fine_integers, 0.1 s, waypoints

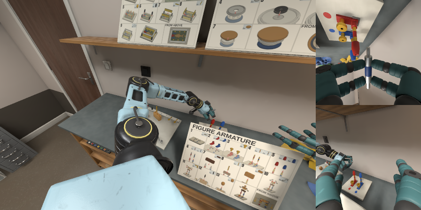R 642 164 337, 21 98 -8, 98 -21 0, 112, tips 19 -66 131, 19 66 131, -19 66 131, -19 -66 131. L 574 469 175, 78 -14 -61, 29 95 14, 8, tips 19 12 108, 19 -12 108, -19 -12 107, -19 12 108. Base. Head 72 38. Camera 80 85 655, 24 75 -62, 95 -30 0
64228,16382,33733,-14289,-11528,-13127,11170,1858,-6596,13111,1857,6592,13112,-1857,6581,13117,-1857,-6589,13113,57436,46886,17517,4043,21961,20,778,1854,1181,10837,1857,-1217,10774,-1857,-1186,10720,-1857,1207,10791,0,0,0,12645,6685

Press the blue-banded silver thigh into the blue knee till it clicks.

64275,16387,33762,-14380,-11460,-13210,11170,1859,-6583,13117,1857,6567,13123,-1857,6567,13123,-1857,-6567,13123,62252,42217,20517,2180,17766,-912,0,1854,929,10620,1857,-810,10572,-1857,-780,10511,-1857,750,10437,16,-17,-1,12578,6691
